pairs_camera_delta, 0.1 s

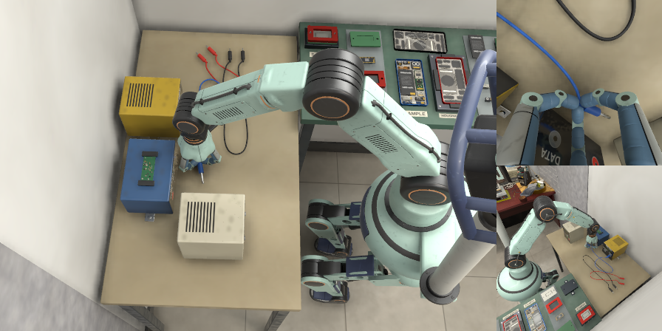R -133 -11 1301, -3 42 91, 30 87 -39, 3, tips 0 -9 130, 10 4 132, -9 2 130. Base. Camera 1995, 3 -42 -91

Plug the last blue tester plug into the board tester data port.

position x=+9 y=-6 z=-14 grip=-3 thumb thumb_x=+0 thumb_y=+0 thumb_z=+0 index index_x=-4 index_y=-1 index_z=-2 middle middle_x=+3 middle_y=+1 middle_z=+0 | base forward=+0 left=+0 turn_left=+0.0
